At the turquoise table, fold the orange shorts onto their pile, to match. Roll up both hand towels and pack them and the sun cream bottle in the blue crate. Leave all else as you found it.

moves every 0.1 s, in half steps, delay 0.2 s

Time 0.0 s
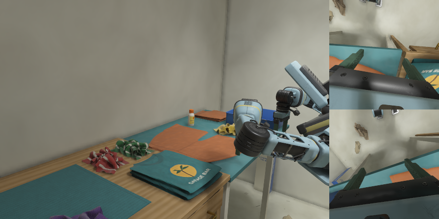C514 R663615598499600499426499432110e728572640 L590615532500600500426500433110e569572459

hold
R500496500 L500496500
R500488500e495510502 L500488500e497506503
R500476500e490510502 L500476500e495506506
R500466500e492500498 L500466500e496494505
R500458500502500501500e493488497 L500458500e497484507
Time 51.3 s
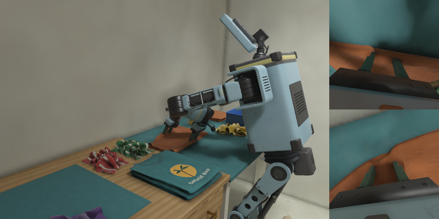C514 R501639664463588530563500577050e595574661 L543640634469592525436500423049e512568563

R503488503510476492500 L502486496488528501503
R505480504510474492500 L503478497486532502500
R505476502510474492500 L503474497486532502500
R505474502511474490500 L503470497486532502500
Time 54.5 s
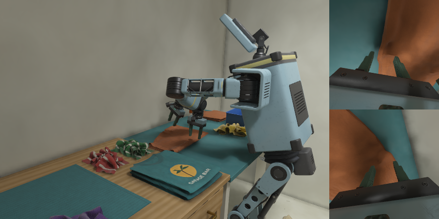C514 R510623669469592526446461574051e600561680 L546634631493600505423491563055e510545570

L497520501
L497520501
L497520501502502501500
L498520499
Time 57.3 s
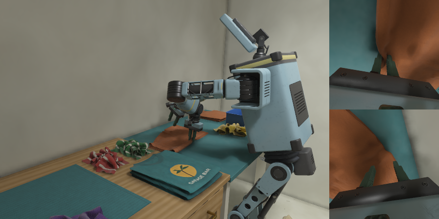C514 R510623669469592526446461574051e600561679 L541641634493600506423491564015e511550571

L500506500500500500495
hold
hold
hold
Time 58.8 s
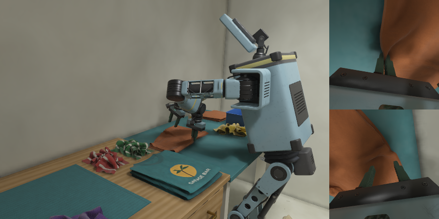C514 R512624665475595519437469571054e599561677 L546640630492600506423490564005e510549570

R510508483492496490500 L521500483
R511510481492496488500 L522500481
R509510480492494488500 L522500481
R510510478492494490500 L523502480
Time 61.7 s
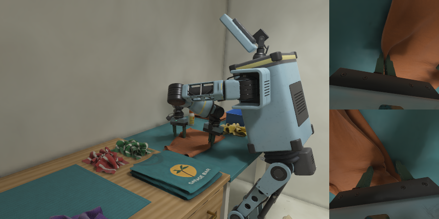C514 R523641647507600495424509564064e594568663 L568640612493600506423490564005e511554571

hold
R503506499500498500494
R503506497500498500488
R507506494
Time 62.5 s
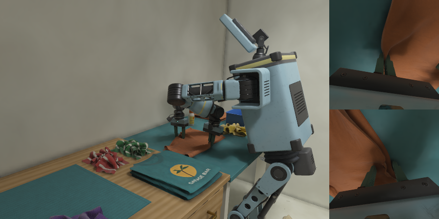C514 R524641646506600495423507563043e595569664 L568640612493600506423490564005e511554571

R506504496501500498493
R506504496
R505504498502502501494
R506504496
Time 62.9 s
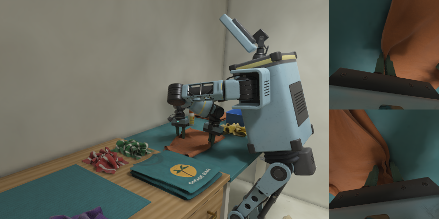C514 R525641645507600495423508563032e595570665 L568640612493600506423490564005e511554571

R506504496500500500493
R506504496
R506504496500500500492
R506504496
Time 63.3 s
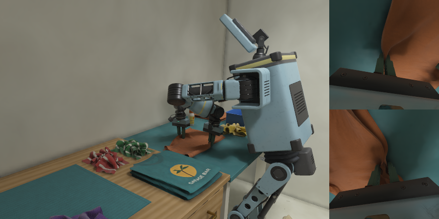C514 R526641644506600495423508564022e596570666 L568640612493600506423490564005e511554571

R506506496
hold
hold
R501504498500500500492
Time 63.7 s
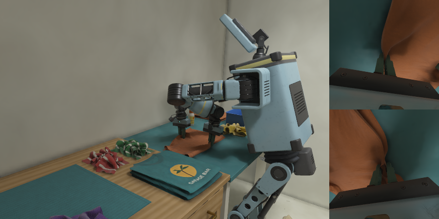C514 R527641643506600495423508564015e596570668 L568640612493600506423491564005e511554571

R501504498500500500492
R501504498500500500495
R501506498500500500495
hold
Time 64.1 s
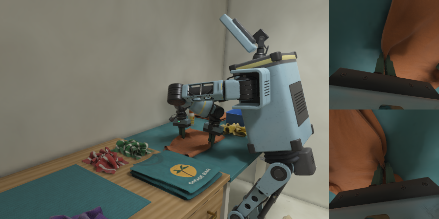C514 R527641643506600495423508563010e596570668 L568640612493600506423491564005e511554571

hold
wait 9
R502486501 L500484500
R500468500501500503500 L498468499501500503500
R499456502503500503500 L498458499e497466501
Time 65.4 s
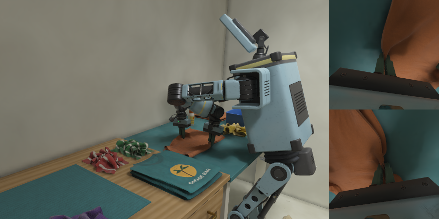C514 R527641643506600495423508563008e596570667 L568640612493600506423490564005e511554571

R499452502505500504500 L499458497501500503500e497466501
R498452504 L498458499e496468498
R498456504503500503500 L498458499502500501500
R497452503503500503500 L497454501
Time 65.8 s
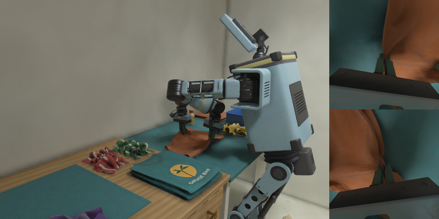C514 R527632643504600497423505564007e597566671 L567632612491599507424488563005e510548571

R498452504503500503500 L498456499501500503500
R498450504503500503500 L498456499501500503500
R498452505503500503500 L498456499
R498452505503500503500 L498454499502500501500
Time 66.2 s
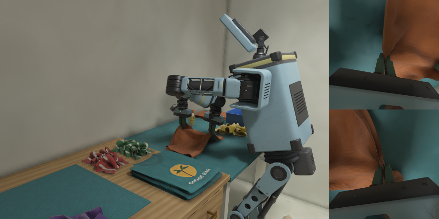C514 R527622644502600499423502564007e597562675 L567622612490599508424487563005e509542570

R498452505503500503500 L497452501501500503500
R497450507502502505500 L496452500500502504500
R496448509501504507500 L494452499501504507500e503456499
R494446508501504507500 L492448503501506507500
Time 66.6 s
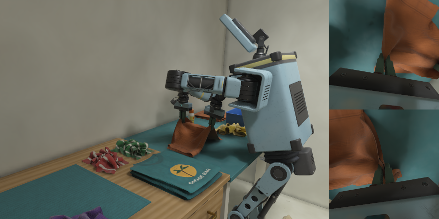C514 R526612645499600501423499564007e597556677 L566612612488599510424485563005e509535568

R491444509501504507500 L492446503500504509500
R490442513501506507500 L489444504500504509500
R491444516501506507500 L489444506501506507500
R491444516500504509500 L486444507501504507500
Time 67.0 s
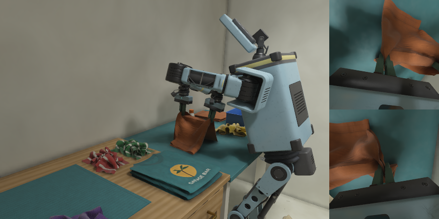C514 R525600646494600502425494566007e598551680 L564601613483598511427480565005e510526568

R491444516502504510500 L486446507501504507500
R491448516503506508500 L488448508500504509500
R491448516501506507500 L488448508500504509500
R493450516501506507500 L488450508501506507500e510462487
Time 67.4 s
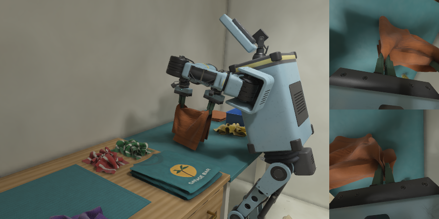C514 R523587650488599503428489569007e599543682 L561588614477596513431474568005e511516565

R495454515500506509500 L488454508499506506500
R496458514499512513500 L488458508498510510500
R498464514496516514500e513498519 L486462507494516513500
R501462518495520515500 L485460509495520515500
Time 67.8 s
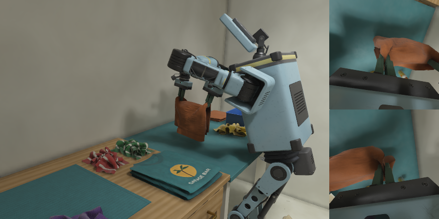C514 R522578653483599504431486571007e600539684 L559578616473595515435471570005e513510563

R504462520495520515500 L485462509495520515500
R508460521495520515500 L487462509493520515500
R510464522496520514500 L487464509493520515500
R513466524496520514500 L486464511493520515500
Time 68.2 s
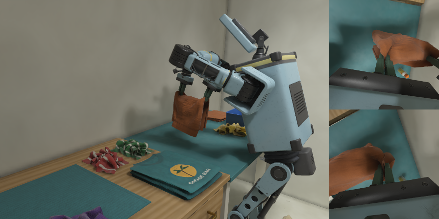C514 R522569656473596503443482580007e603538688 L555570618465592516448467579005e514505562

R515466525495520515500 L485464509495520515500
R518466528493522515500 L485466509495520515500
R519466531493522515500 L484466510495520515500e509478491
R521468531495520515500 L484468510493520515500e510480493
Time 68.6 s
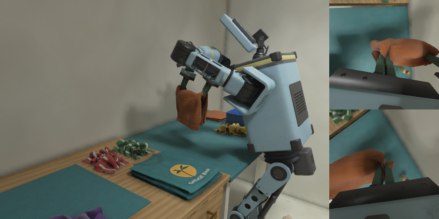C514 R525561662463593504460480589007e610537696 L552562620457589518467466588005e517500561

R523472531495520515500 L486470511493520515500e507484494
R525474531496520514500 L485472513493520515500e505486494
R526476534494520513500 L483474512495520515500
R528474535493520515500 L483474512495520515500
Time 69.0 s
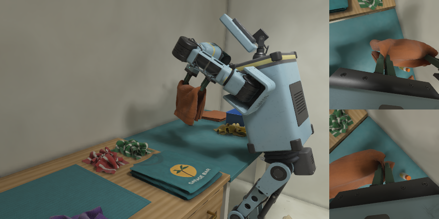C514 R529555668454589506475480595007e616536700 L549556622451585520482467593005e518497560

R527478532496520514500 L486478511494518513500
R517488521498512508500 L493488506496512509500
R505496509 L497496501498504504500
hold
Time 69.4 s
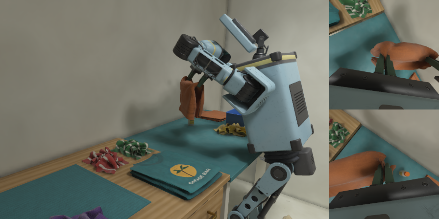C514 R536550675446584510492483598007e625537706 L545550625446580525500470595005e519495559

R499500502
hold
hold
hold
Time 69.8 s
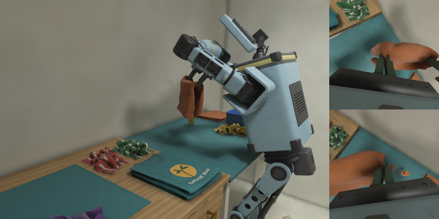C514 R536549676446584510492483598007e625537706 L545550625445580526501470595005e519495559

hold
hold
hold
hold
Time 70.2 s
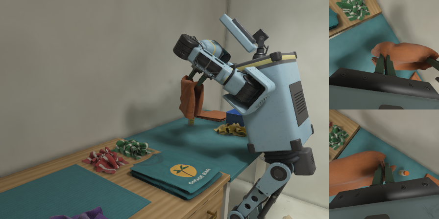C514 R536549676446584510492483598007e625537706 L545550625445580526501470595005e519495559

hold
hold
hold
hold
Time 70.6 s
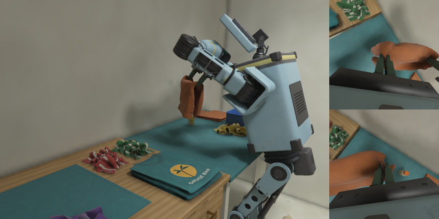C514 R536549676446584510492483598007e625537706 L545550625445580526501470595005e519495559

hold
hold
hold
hold
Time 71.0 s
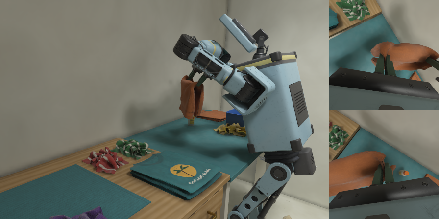C514 R536549676446584510492483598007e625537706 L545550625445580526501470595005e519495559

hold
hold
hold
hold
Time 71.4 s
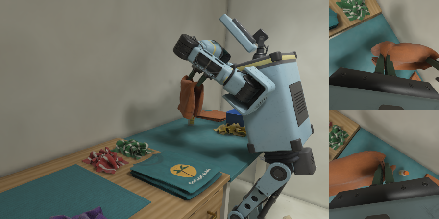C514 R536549676446584510492483598007e625537706 L545550625445580526501470595005e519495559

hold
hold
hold
hold
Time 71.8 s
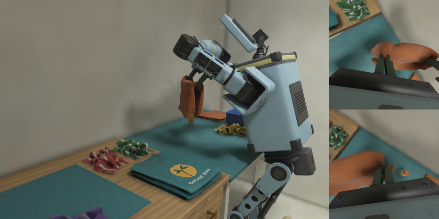C514 R536549676446584510492483598007e625537706 L545550625445580526501470595005e519495559

hold
hold
hold
hold
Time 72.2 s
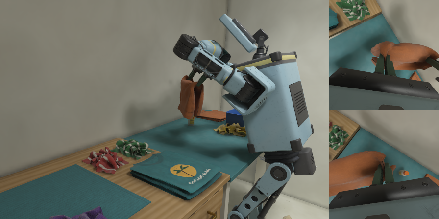C514 R536549676446584510492483598007e625537706 L545550625445580526501470595005e519495559

hold
hold
hold
hold
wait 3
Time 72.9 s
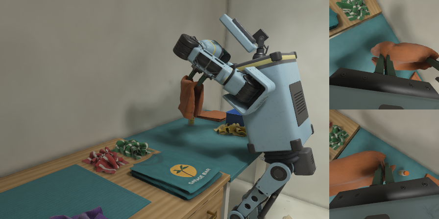C514 R536549676446584510492483598007e625537706 L545550625445580526501470595005e519495559

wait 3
B501496495
B502490485
B503482475
B503476466
B504470460
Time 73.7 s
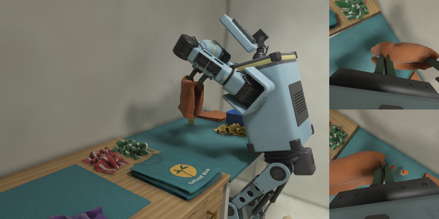C514 R538549678446584511494483598007e628537708 L546550628446580527503470595005e520495562

B504467455
B505466454
B505467454
B504470457
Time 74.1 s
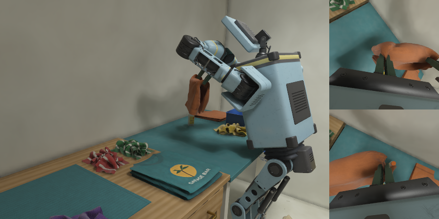C514 R557549700448584517505483598007e650537718 L559550648449580533514470594005e525495586

B503474462
B503479470
B502486480
B501493490
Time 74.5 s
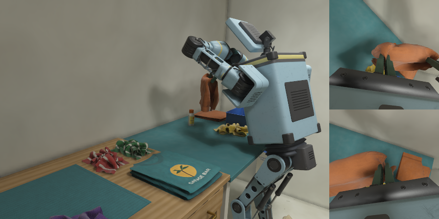C514 R583549722451584524519483597007e679537727 L578550671454580539527471592005e536495615

hold
hold
hold
hold
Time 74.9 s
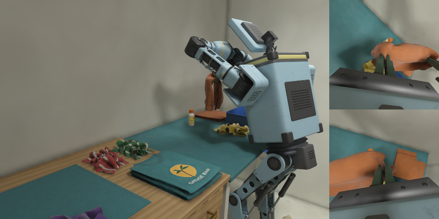C514 R589549725451584526522483596007e683537728 L582550675455580541530470591005e538495618

hold
hold
hold
R500500500500500500500 L500500500500500500500
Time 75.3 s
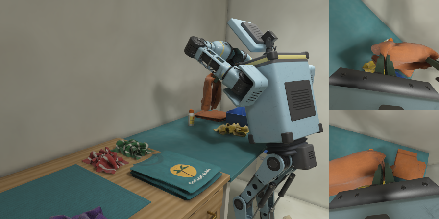C514 R588549725451584526522483596007e682537728 L582550674455580541530470591005e537495618

R500500500
L501500498
hold
hold
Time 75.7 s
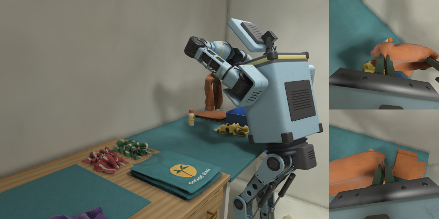C514 R588549725451584525522483596007e683537728 L582550674455580541530470591005e537495618

hold
R510492527502504505500 L502492525503504503500
R521484551503508508500 L502486554503510508500
R526484564502510510500 L502484567504512511500
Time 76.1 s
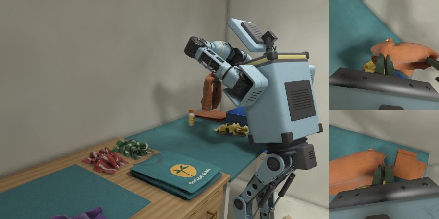C514 R588549725451584525521483596007e682537728 L582550674455580541530470591005e537495618

R524486564501510512500 L502484567505512509500
R522486563501510512500 L501486564505512509500
R521486560504510511500 L500488562507512510500
R519488559504510511500 L500490562507512510500e518500519
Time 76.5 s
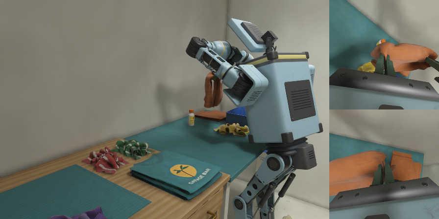C514 R592547737447580529528484595007e689538729 L582547687454576547538470587005e540496623

R519490559502510510500 L500490564505512509500e518500519
R519492559502512510500 L498490563504512511500e517504521
R517492558504512511500 L498492563506512511500e518502519
R516496556504510511500 L499496561507512510500
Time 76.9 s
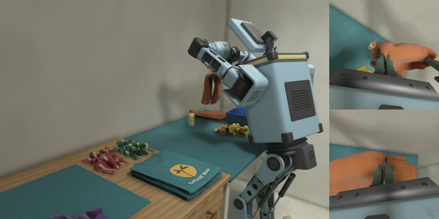C514 R597544751443575535537485592007e697540730 L582545702454570554549469582005e545496628

R516492556503510512500 L499492561507512510500
R516492556503510512500 L497494560507512510500
R514498555502510510500 L497496560505512509500
R513498554502510510500 L495496559505512509500
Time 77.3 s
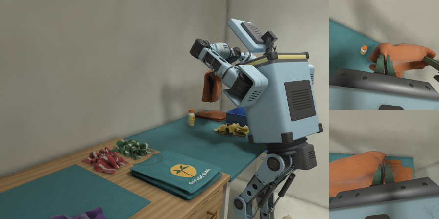C514 R600543762441570540544487589007e700541730 L582544714454565560557470576005e548497631

R511496553504510511500 L496496557506512511500
R511496553504512511500 L494498557506512511500
R512496552502512510500 L494496557507512510500
R510498551502510510500 L494498557506510507500
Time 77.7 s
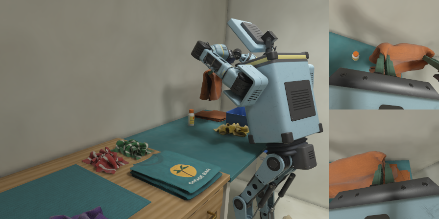C514 R602542773438565545550489586007e702543730 L581543726456560567566472569005e550500636

R510500551503508508500 L492500556504510506500
R508504550504506506500 L492504556504508506500e517510516
R508506550504506506500 L492506556506508505500
R506508549504506506500 L493508554506508505500
